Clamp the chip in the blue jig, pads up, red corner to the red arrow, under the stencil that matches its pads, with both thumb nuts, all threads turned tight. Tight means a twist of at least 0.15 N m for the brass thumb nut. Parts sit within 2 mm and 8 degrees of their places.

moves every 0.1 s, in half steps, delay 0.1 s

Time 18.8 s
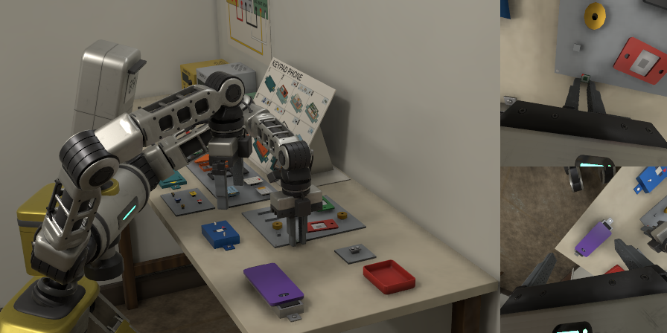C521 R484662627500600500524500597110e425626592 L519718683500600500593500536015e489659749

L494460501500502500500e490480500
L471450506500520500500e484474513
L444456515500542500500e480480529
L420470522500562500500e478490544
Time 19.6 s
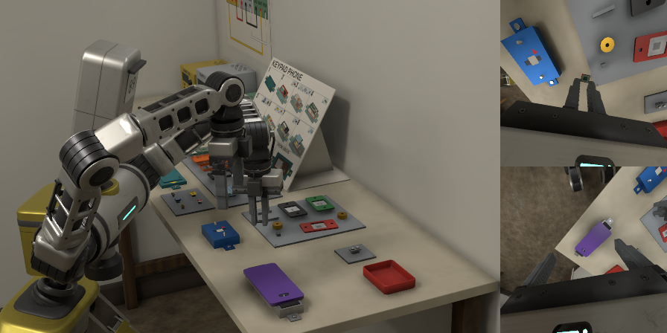C521 R484662627500600500524500597110e425626592 L495707690501600500596499472015e483654760

L401506525500584502500e486510530
L412510523500584502500e491510524
L430516519500580502500
L455522511500566502500
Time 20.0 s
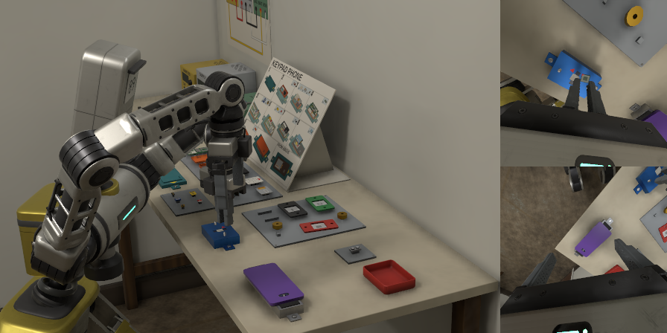C521 R484662627500600500524500597110e425626592 L475708695500600500562500422015e480656767

L477522506500548500500
L492514501500526500500
hold
hold
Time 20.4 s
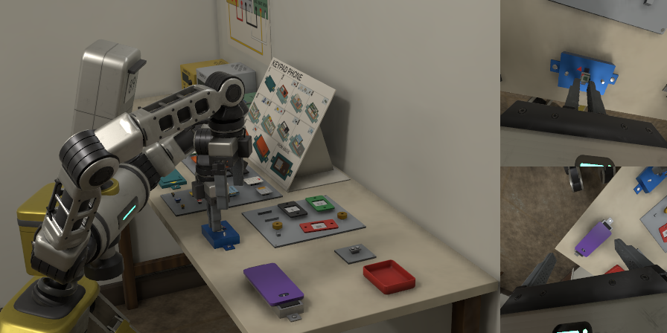C521 R484662627500600500524500597110e425626592 L471712696500600500536500407015e481660768

L500500500
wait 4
L500502500
L498506500
L498508500
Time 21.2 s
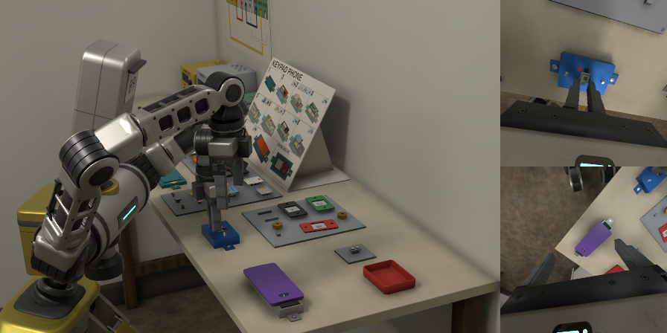C521 R484662627500600500524500597110e425626592 L471712696500600500536500407015e481660768

hold
hold
hold
L500500502502500502500
hold
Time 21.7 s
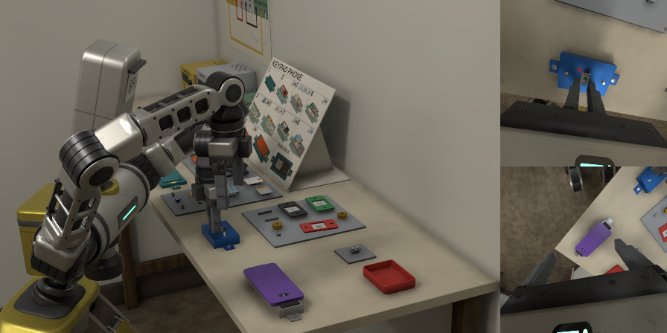C521 R484662627500600500524500597110e425626592 L470713696500600500536500407015e481660768

L500500500502500502500
hold
hold
hold
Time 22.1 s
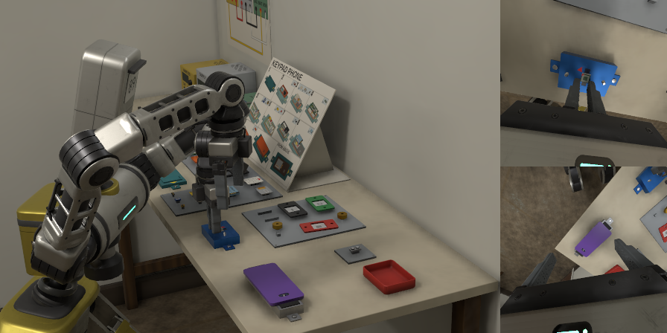C521 R484662627500600500524500597110e425626592 L470713696499600502536502407015e481660767

L500500500500500500510
L500500500500500500508
hold
hold
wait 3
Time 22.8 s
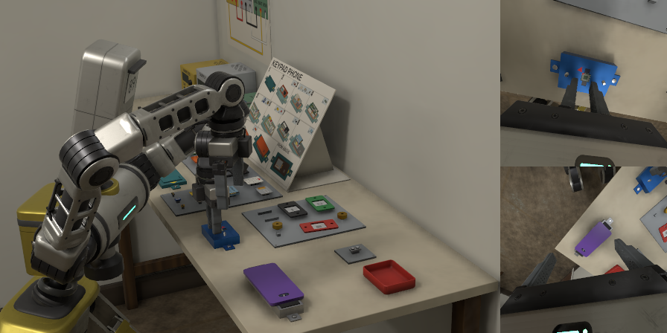C521 R484662627500600500524500597110e425626592 L470713696499600502536502407023e481660767

hold
L505484503498500498500
L515468508498498498500
L538468523498486498500
L562480537500472500535e475510538
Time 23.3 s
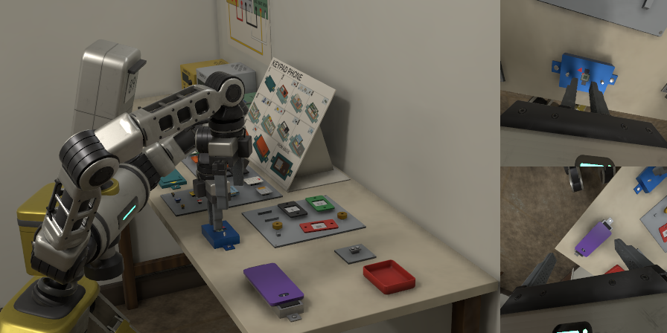C521 R484662627500600500524500597110e425626592 L472710697500600501537501407023e480660768

L580490549500456500500
L587496552500448500500
L591500553500444498500
L591502555502442500500
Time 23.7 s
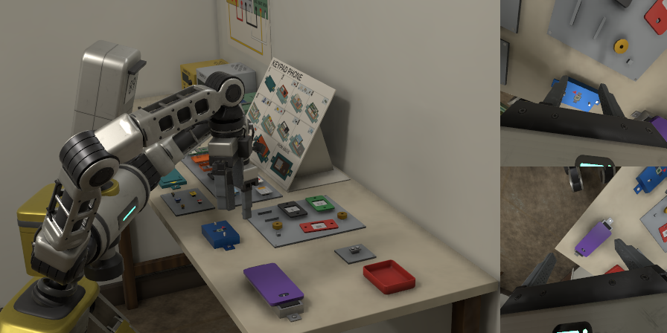C521 R484662627500600500524500597110e425626592 L487707706499600500562500421058e475663777

L591500555502442500500
L591500553502442498500e495506509
L589500553502442498500e498500502
L591500553500444500500e504500497
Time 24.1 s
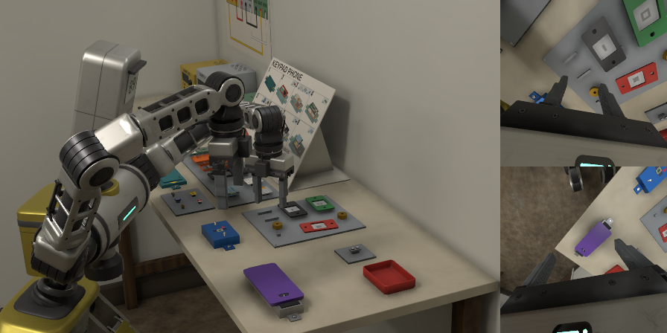C521 R484662627500600500524500597110e425626592 L507707718499600500589501454058e474667780

L591502553500444500500
L589506551502442498500
L577510543502442498500
L562514535502444498500
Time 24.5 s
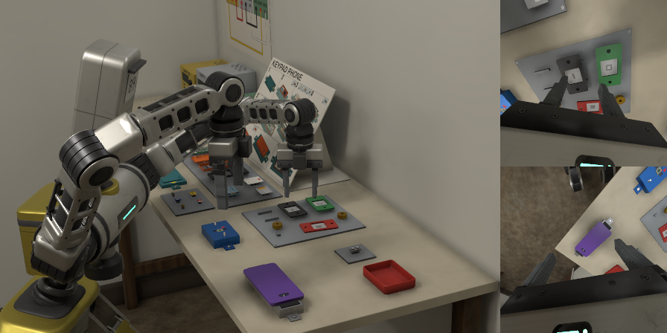C521 R484662627500600500524500597110e425626592 L526707729499600500600501495058e476667778

L540518522500456498500
L522520511500468498500
L511514504500482500500
hold
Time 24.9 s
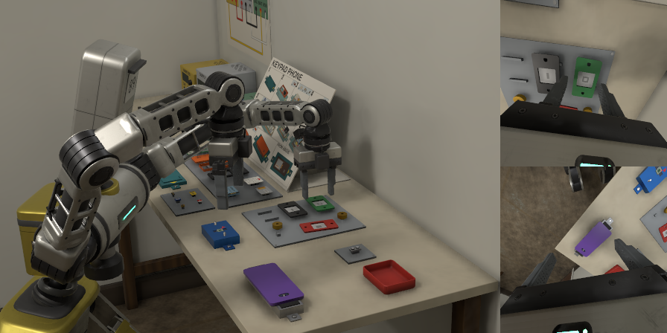C521 R484662627500600500524500597110e425626592 L535711735500600500596500528058e478668776

hold
hold
hold
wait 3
L500510500
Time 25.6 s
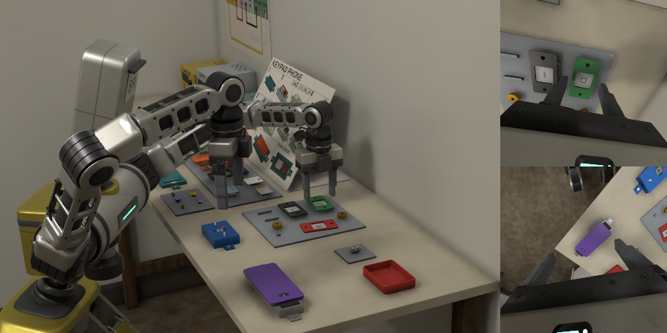C521 R484662627500600500524500597110e425626592 L536712735500600500595501531058e478669776

L500520498
L500522498
L500516500e498498500
hold
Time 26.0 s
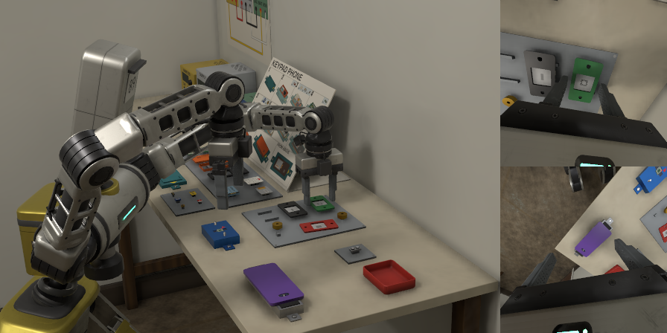C521 R485662627500600500524500597110e425626592 L536715734499600500595501531058e478670776

hold
hold
L500500500500502500484
hold
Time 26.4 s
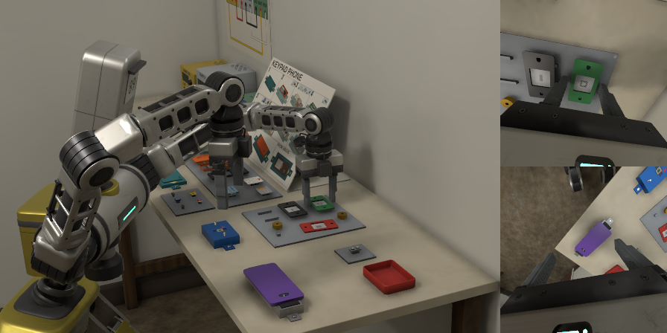C521 R484662627500600500524500597110e425626592 L536716734500600500595501530058e478669776

L500500500500500500500
hold
hold
L500500500500500500493
L500500500500500500504
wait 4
L498482498
L489466494
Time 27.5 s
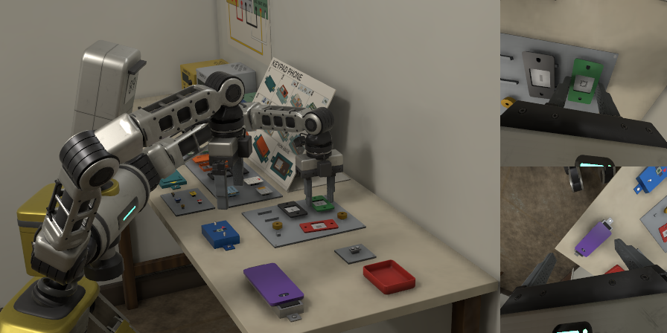C521 R484662627500600500524500597110e425626592 L536716734500600500595501530047e478669776

L467460481
L444466466500498500500
L427478456
L418490450500498500500
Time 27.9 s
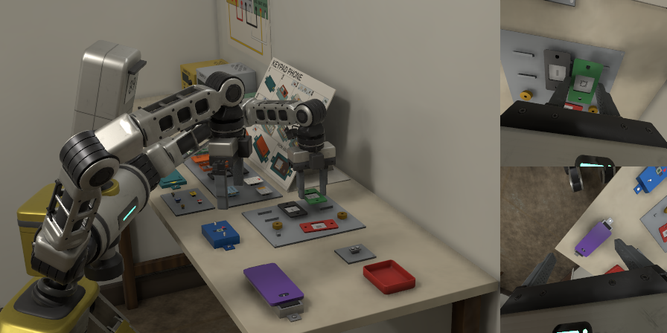C521 R485662627500600500524500597110e425626592 L529708731500600500595500531047e476667777

L413496448e487492510
L413498446500498502500e491488505
L413500446500496502500e494486501
L413502446e499486494
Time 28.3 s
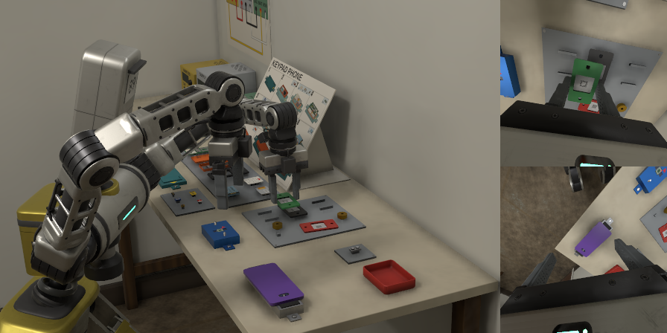C521 R484662627500600500524500597110e425626592 L511707720501600500595499532047e473665780

L411500447498498502500e500482490
L413500446498498502500
L413500446
L415502446500498500500
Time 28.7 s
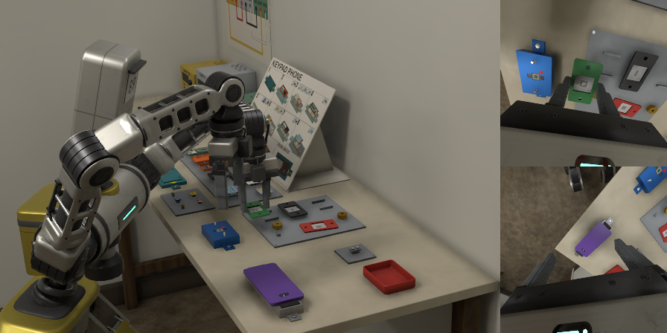C521 R484662627500600500524500597110e425626592 L493707709500600500594500534047e473661778

L426504452500496500500
L440508463
L458514476498498502500
L476514485
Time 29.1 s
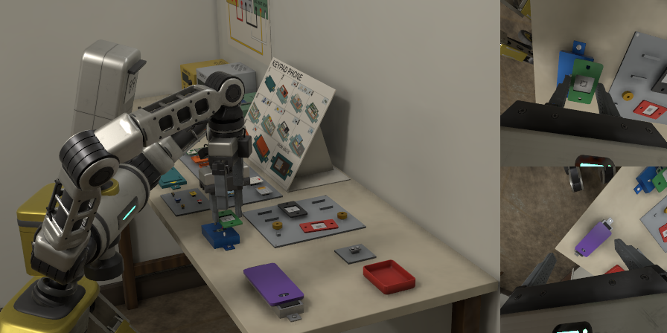C521 R484662627500600500524500597110e425626592 L477708699500600501593499536047e476656771

L489510492
Le498494498
hold
hold
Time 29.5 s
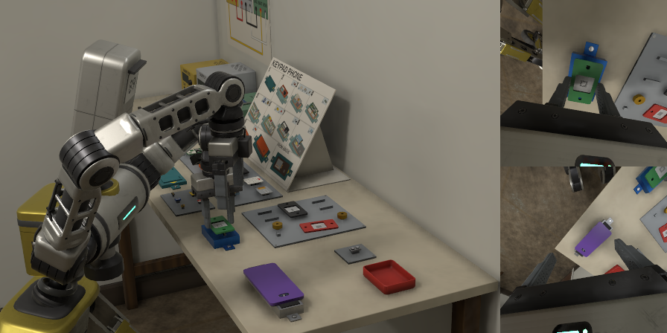C521 R485662627500600500524500597110e425626592 L473710697500600500593500536047e477655770

hold
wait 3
L502504500
L502508500
L500512500
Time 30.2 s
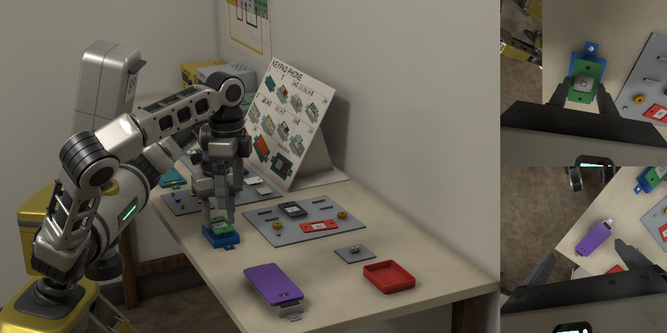C521 R484662627500600500524500597110e425626592 L474710697500600500593500536047e477655770

L498512500
L500512500
hold
hold
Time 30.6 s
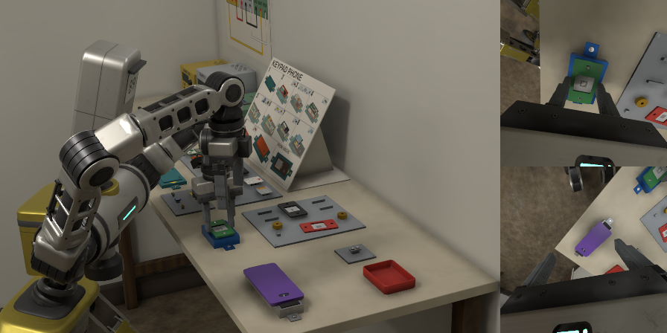C521 R484662627500600500524500597110e425626592 L474713697500600500593500536047e477656770

hold
L500500500500500500510
hold
hold
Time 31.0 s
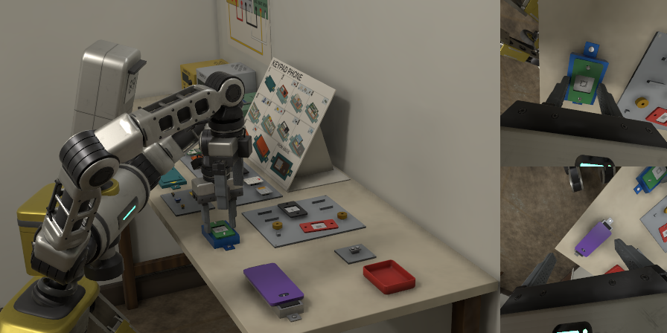C521 R484662627500600500524500597110e425626592 L474713697500600500593500536057e477656770

hold
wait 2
L504486501
L510470502500498500500
L533470507500484500500
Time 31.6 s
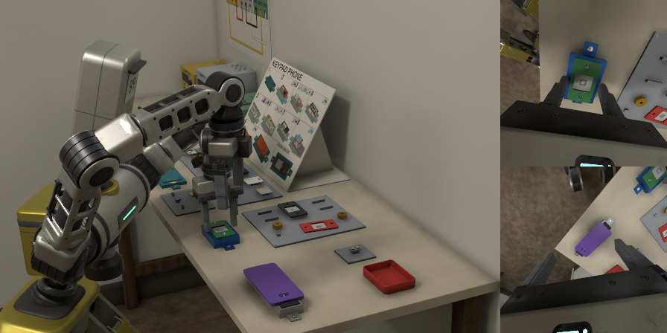C521 R485662627500600500524500597110e425626592 L474711698500600500593500536057e477656770

L559480513500468500478
L578490519500452500500
L586496519500442500500e497502507
L586500519500436500500
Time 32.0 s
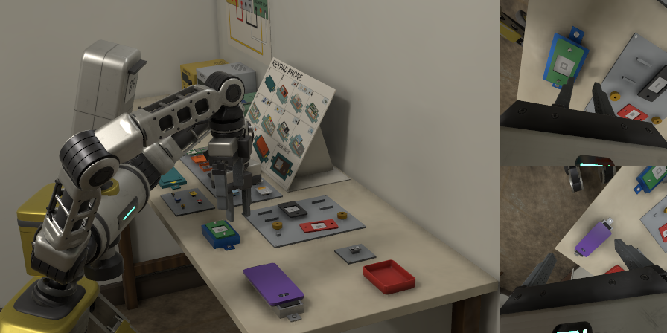C521 R484662627500600500524500597110e425626592 L487707700499600500580501560035e476657772

L586504519500436498500
L573510517502436498500
L559516513502438500500
L537518507500450500500
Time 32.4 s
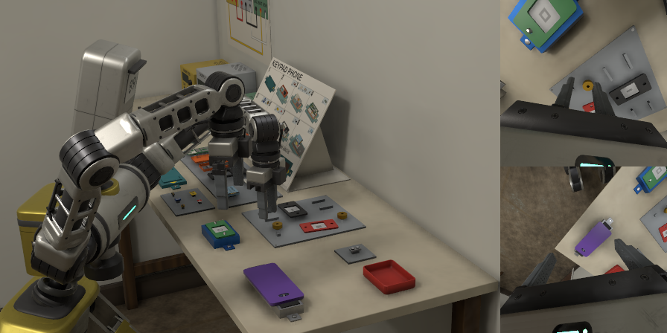C521 R485662627500600500524500597110e425626592 L504709704500600500544500590035e477658771

L519518503500464498500e500498498
L506512501500480498500
hold
hold
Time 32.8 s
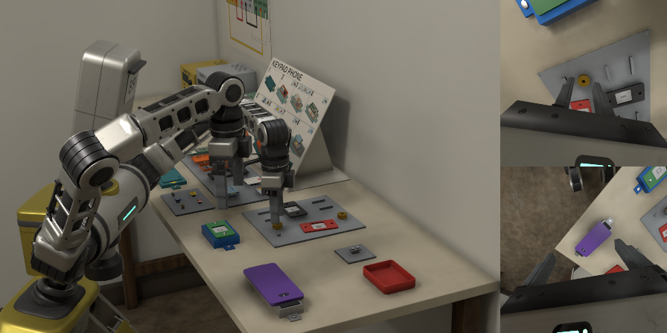C521 R484662627500600500524500597110e425626592 L508712705500600500522500598035e478658770

hold
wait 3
L500512500
L500524500
L500526500
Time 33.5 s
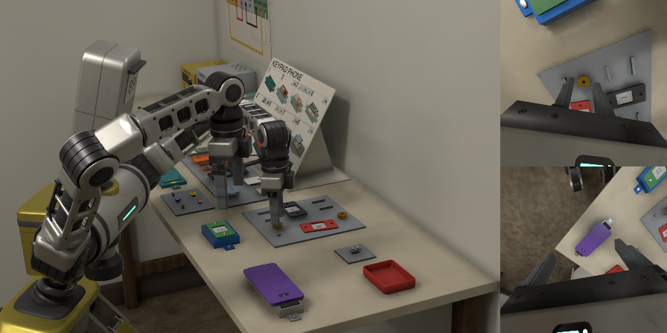C521 R484662627500600500524500597110e425626592 L508713705500600500522500598035e478658771

L500518500
hold
L500502500
L500500500500500500465
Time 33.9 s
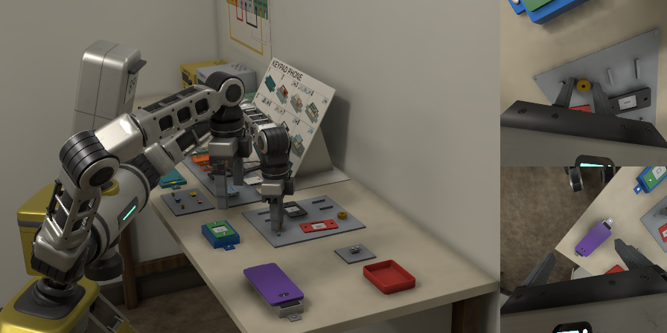C521 R484662627500600500524500597110e425626592 L508716705500600500522500598035e478660771

hold
hold
hold
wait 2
L500482500
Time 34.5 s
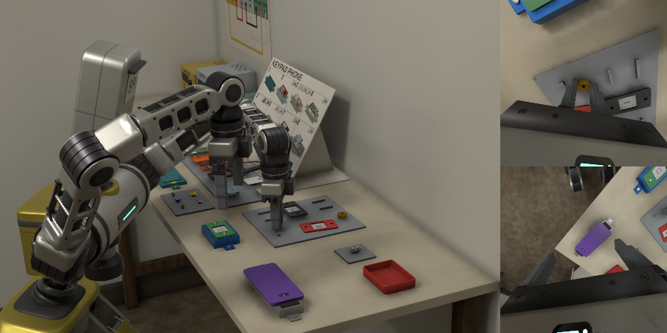C521 R484662627500600500524500597110e425626592 L508716705500600500522500598023e478660771

L496464499500496500500
L471454498500478500500
L445456500500452500500e475472510
L421470500500428500500e466470517
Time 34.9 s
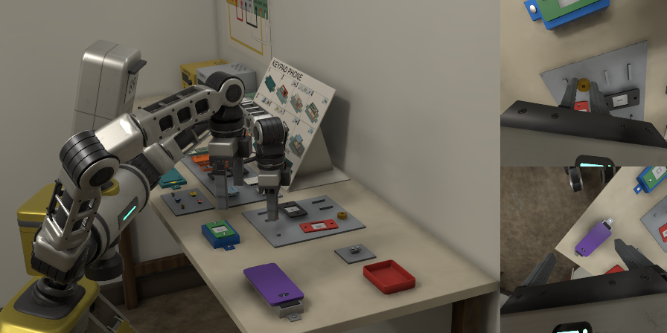C521 R485662627500600500524500597110e425626592 L504709705500600500511500599023e477657771

L407486500500412502500e465472520
L401496501500404502500e464474518
L403500500500404502500e466476515
L415506499500404500500e469476511
